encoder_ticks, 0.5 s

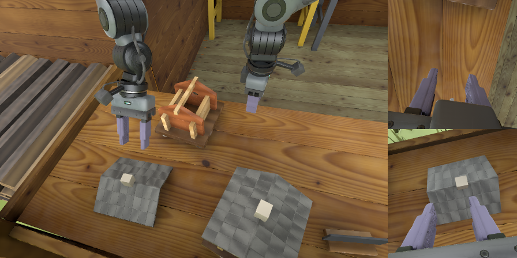R joints 101 17 -124 79 -43 -13 -33, 683 -101 177, 55 6 -83, 12 -99 0, 50. L joints 102 30 -120 113 -64 1 79, 420 149 142, -1 0 -100, -100 1 1, 45. Torso joints 499. Camera 883 196 621, -52 -30 -80, -39 92 -9
3194,2237,633,2948,1560,1905,1676,50,3209,2394,684,3331,1315,2060,2950,45,499

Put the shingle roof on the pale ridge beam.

3055,2222,629,2763,1770,1852,1503,50,3207,2393,684,3330,1317,2058,2949,45,501
